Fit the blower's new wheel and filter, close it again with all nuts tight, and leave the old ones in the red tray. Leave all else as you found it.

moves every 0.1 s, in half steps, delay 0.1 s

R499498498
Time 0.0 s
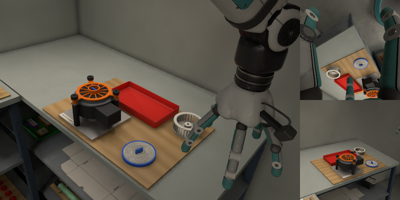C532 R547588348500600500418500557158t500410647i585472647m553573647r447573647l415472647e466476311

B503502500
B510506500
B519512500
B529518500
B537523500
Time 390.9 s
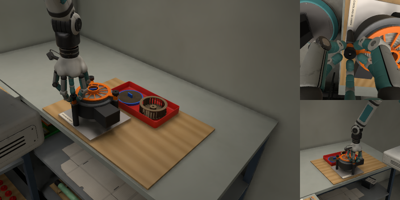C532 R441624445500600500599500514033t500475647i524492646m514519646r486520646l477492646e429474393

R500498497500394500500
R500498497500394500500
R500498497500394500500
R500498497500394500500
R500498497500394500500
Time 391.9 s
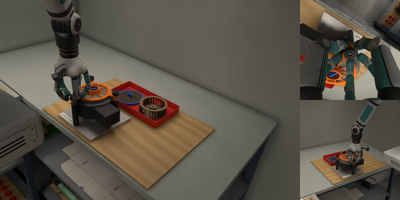C532 R441624445500600500439500579033t500475647i524492646m514519646r485520647l477492646e429474393

R500498497500400500500
R500498497500438500500
R500500497500478500500
hold
hold
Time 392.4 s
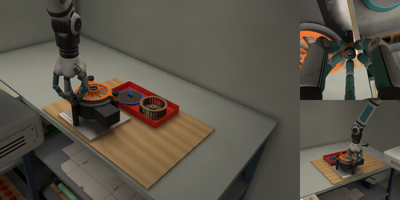C532 R441624445500600500405500533033t500475647i524492646m514520646r485520647l477492646e429474393

Rt500503500i499500500m500500501r501499500
Rt500506500i496501500m498497501r503496500l504501501
hold
R502498496500504500500t500506500i496501500m497495500r503496500l504501500
R500498497500518500500t500501499i496501500m496495499r503496499l506502499
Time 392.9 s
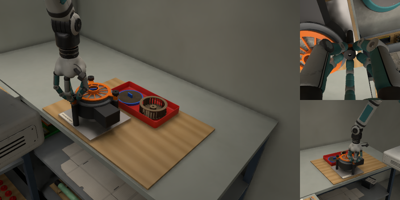C532 R441624445500600500406500533026t500480647i521493646m513517647r488517647l480493647e429474393

R500498497500534500500t500500499i496501500r501498499
R500498497500562500500t500505498i497501499m497497498r502497498l503501499
R500498497500590500500t500511496i491503495m494492495r506491495l509503495
R500498497500602500500t500514494i487505492m490487491r509486492l515504491
R500498497502602499500t500514492i485506490m489485489r510484489l517504489
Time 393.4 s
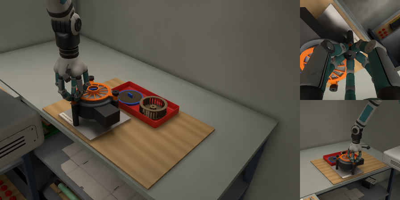C532 R441624445500600499437501578020t500482647i517494646m511514647r490516646l482495646e429474393

R500496497502602499500t500515492i484506490m488484488r510482488l519504489
R502496499501604502500t500515491i483507489r510481487l519504488
R502496499501604502500m488484488r510481488
R500496497500604500500i484507490r509481488
R500496497500602500500
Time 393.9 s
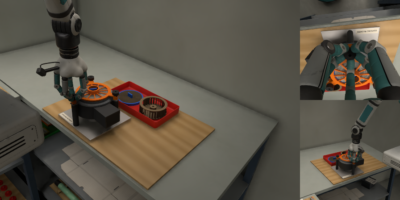C532 R441624445500600500528500596019t500483646i516494645m511514646r491516646l483495646e429474393

R500496497500602500500
R502496496502604499500
R502496496502604499500
R502496496500604500500
R502496496500604500500
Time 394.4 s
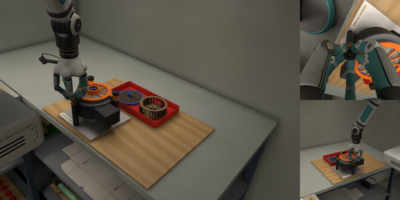C532 R441624446500600500597500522019t500483646i516494645m511514646r490516646l483495646e429475393

R500496497500606500500i484508490m487484488r508480488l519503489
R500494497500592500500
R502494496502572499500
R500496497502560499500
R500496497500556500500i485510489m486486488l520502488
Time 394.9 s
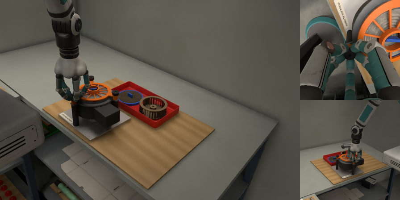C532 R441624446500600500585500448019t500483646i516493645m512513646r490515646l483496646e429474393

R500494497500556500500
R500494497500556500500r507480488l520500488
R500496497500558500500
R502496496502558499500i485512490m484487488l520498489
R502494496502546499500
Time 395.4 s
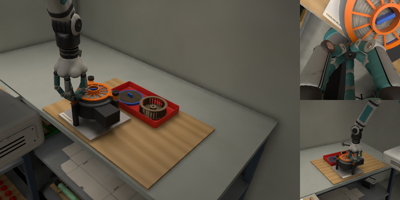C532 R441624445500600499552499415018t500483646i516492645m513512646r490514646l483497645e429475394

R500494497500530500500i485514489m482488488r508482489l520496489
R502496499500522500500
R502496496501520502500i485515489m481489488l521495489
R502494496501520502500
R500494497500522500500i485516489l521493489
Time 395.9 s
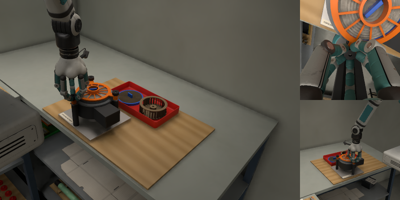C532 R441624445499600500528500404018t500483646i516492645m513512646r490514646l483497645e430474393

R500496497500522500500
R500496497500520500500m480490488r507482489l522492488
R502494496500520500500
R502496496500520500500
R500498497500498500500i485516488m479491488l522491488
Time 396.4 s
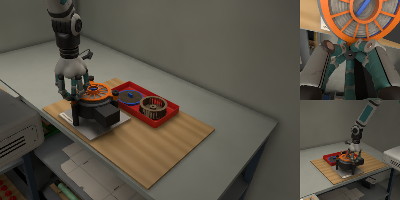C532 R441624445500600500513500401018t500483646i517492646m513512646r490514646l483497646e430474393

hold
Ri484509489m478491488
Ri484506490
hold
Rt500513493i487504492m484490490r506486492l518496490
Rt500505498i495502497m494497497r502495497l507498497
Rt500499500i500501500m501500500r500501500l500499500
Ri500501500m500501500l500499500
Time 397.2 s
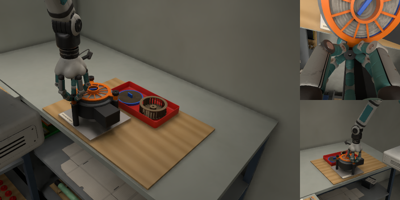C532 R441624445500600500516500401019t500482647i518498645m512512646r490514646l483496646e430475393

Ri501500500r499500500l500499500
R500498497500500500500t500499499m499501499l500499499
Rt500497499i502500499m500502499r498501499l498498499
Rt500493500i506497500m503507500r496505500l494496500
Rt500491501i509495501m505511500r493509500l489494501
R500486497t500489500i511493501m506511500r493510501l488495501
